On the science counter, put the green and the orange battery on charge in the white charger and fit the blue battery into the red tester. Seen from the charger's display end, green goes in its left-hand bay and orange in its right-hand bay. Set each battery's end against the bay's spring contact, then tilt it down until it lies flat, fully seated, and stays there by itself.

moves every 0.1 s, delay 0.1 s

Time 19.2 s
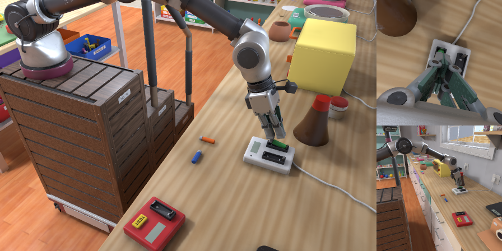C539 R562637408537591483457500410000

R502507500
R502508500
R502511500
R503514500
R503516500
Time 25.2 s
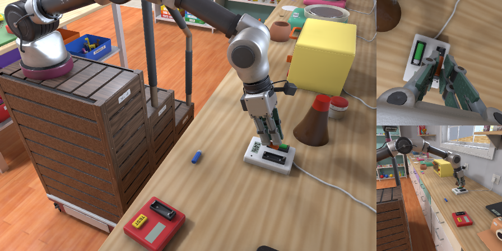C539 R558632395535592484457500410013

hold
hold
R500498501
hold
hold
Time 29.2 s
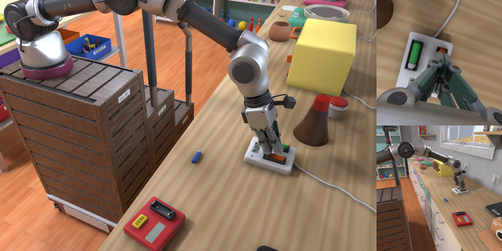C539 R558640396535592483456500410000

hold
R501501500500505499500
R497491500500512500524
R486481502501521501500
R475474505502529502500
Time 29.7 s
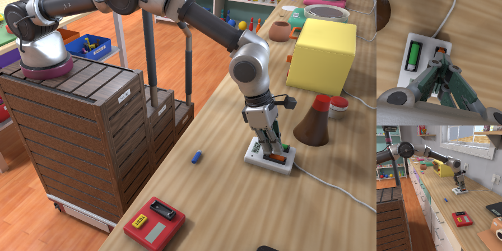C539 R557639396533592480447500415000

R466477507502533504500
R462484508501534505500
R460491508499534505500
R458495509497534504500
R457500509495534503500
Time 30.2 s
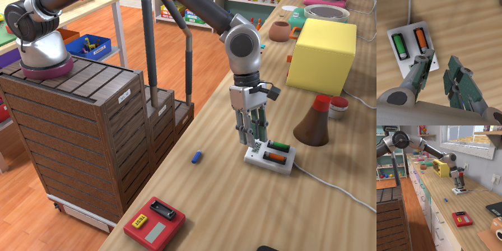C539 R540631399512594468410497457030

R457503508493533502500
R457507508491533502500
R458511508489533501500
R459516508487532499500
R462520508486529498500
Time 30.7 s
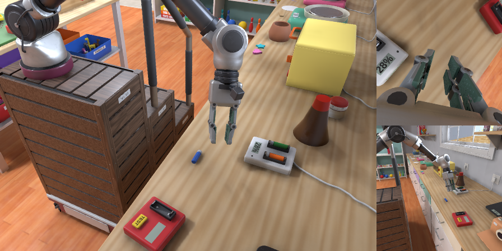C539 R518635402488588454401493514030

R471522506488523498500
R482521504491515499500
R491514502495508500500
hold
hold
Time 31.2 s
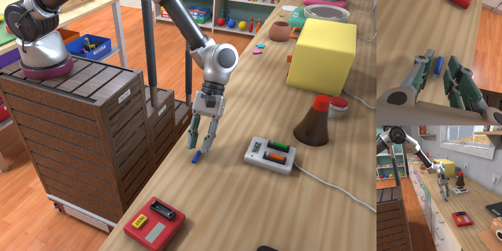C539 R508644404475581446409500542030

hold
hold
R499502500
R497505499500501500500
R497507499
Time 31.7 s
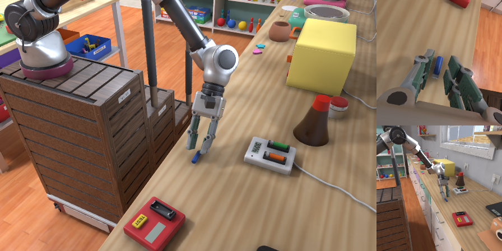C539 R508645404475581447409500542030

R499505500500500499470
hold
R499499501500500500500
hold
hold
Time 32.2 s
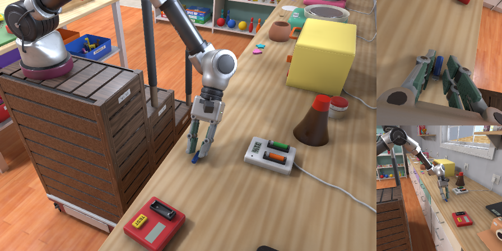C539 R507647404475581447410500543013

hold
R500497501
R499489500503497501500
R497480497506492501500
R493472490511486502500
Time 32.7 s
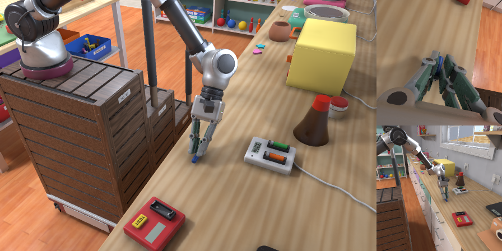C539 R507645403475582448408498540013

R489471483515481504500
R486473476517478504500
R484478473516477502500
R483482470514476501500
R482485469512475500500
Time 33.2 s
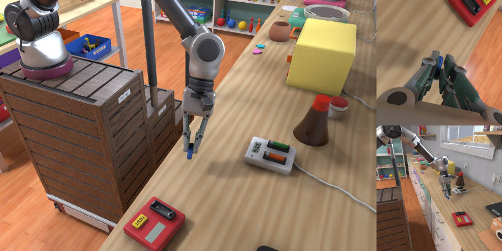C539 R501633393487593465401488505013

R482487468510474498500
R482490467508474497500
R482492466506474496500
R483493466503473495500
R483495466501473494500
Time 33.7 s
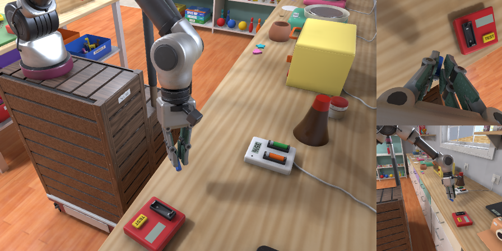C539 R492629376505597478408496460013

R484497465498473494500
R485500465496473494500
R488502465494474494500
R493505470494480495500
R497507477495486497500
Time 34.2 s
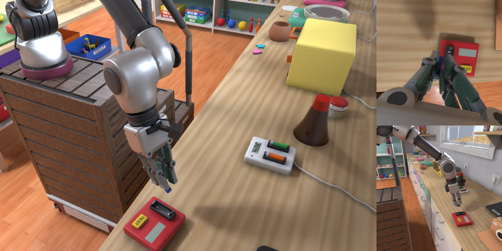C539 R485630358525595480435501424013

R500504489497493498500
R500501497
hold
hold
R499498501
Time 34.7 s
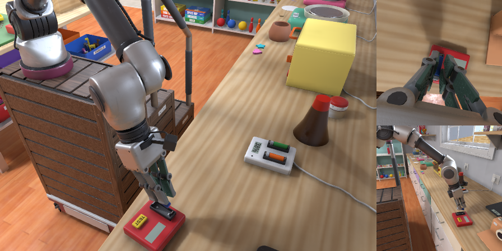C539 R485632353529593479442500418013

R499502501
R499510502
R499515502
R500513501499500499500
R500508501498500497500
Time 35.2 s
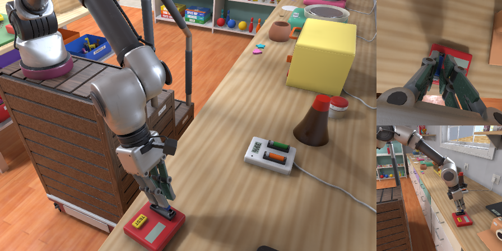C539 R484636353529593480442500418013

R500505501497500496500
R499502501497500497510
R499500501498500498509
hold
hold
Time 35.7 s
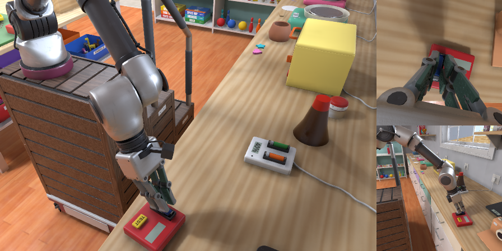C539 R485639353534591476442500418013

hold
R500498501
R498495503
R494490506
R492489507
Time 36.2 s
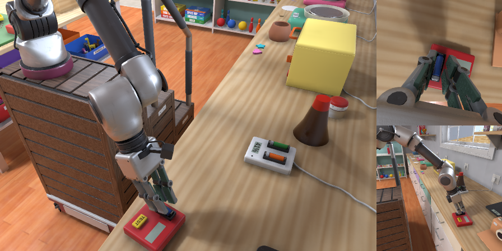C539 R484638353534591476442500418022

R493493505
R496497503
R498498502
hold
hold
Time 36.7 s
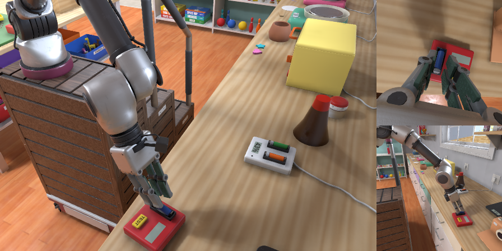C539 R482636355534591476442500418022

R500498501500500501479
hold
hold
R499499501
hold
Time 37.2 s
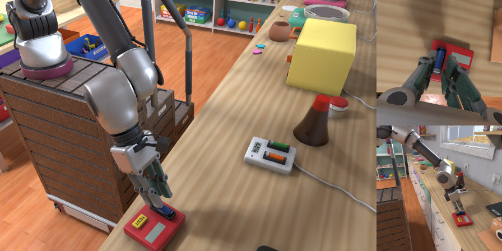C539 R482636355533591476442499418003

hold
R500500501
R501504500
R502507499
R503509499
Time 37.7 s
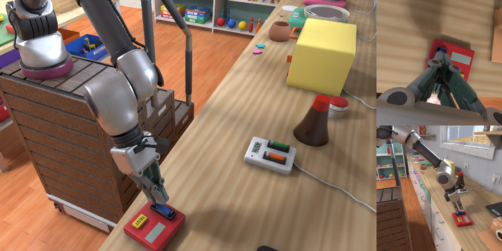C539 R482637355533591476442499418000

R503511499
R503513500
R502507500500500499500
R502509500
R502510500
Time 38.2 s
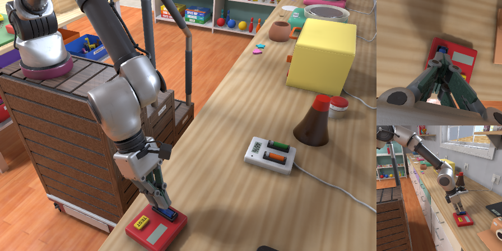C539 R483640354533591477442500418000

hold
hold
R501498501499500499540
R500484503499500499540
R497463507498500498540
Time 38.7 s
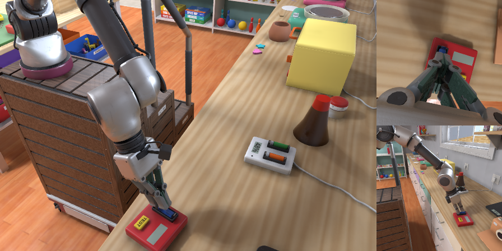C539 R483640354533592477442500418000

R491446512497500497540
R484444521497500498540
R479453528499500500540
R479465530500500501540
R481476525501499501540
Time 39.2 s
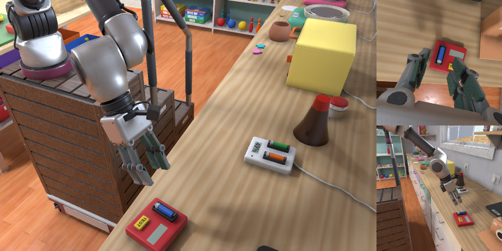C539 R477617363535590473442498418041

R488487516501499501540
R495495506501500500540
R500499502500500500540
R500499501500500500540
R500498502500500500540
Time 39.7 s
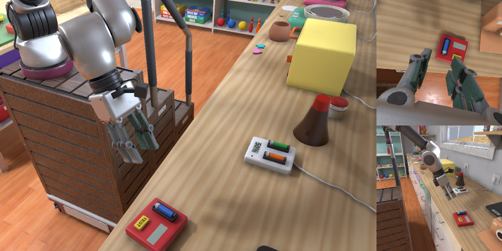C539 R473613368535590474443499418054

R499498501500500500540
R499498501500500500532
hold
hold
hold
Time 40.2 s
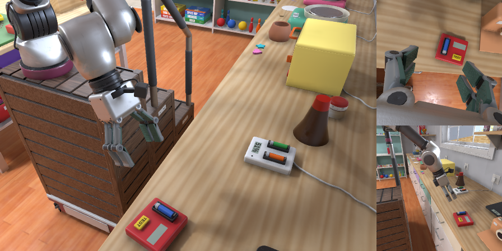C539 R473613368535590474443499418103

hold
hold
hold
hold
hold
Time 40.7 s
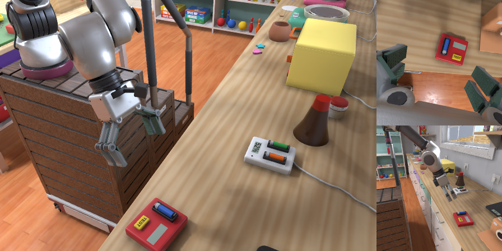C539 R473613368535590474443499418112

hold
hold
hold
hold
hold
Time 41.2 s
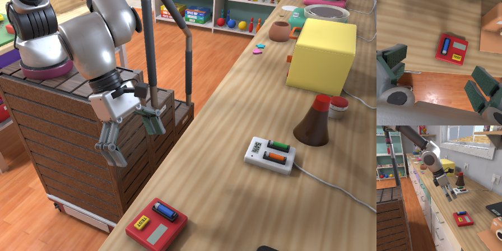C539 R473613368535590474443499418112

hold
hold
hold
hold
hold
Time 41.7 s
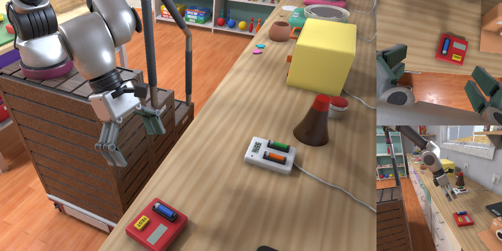C539 R473613368535590474443499418112

done
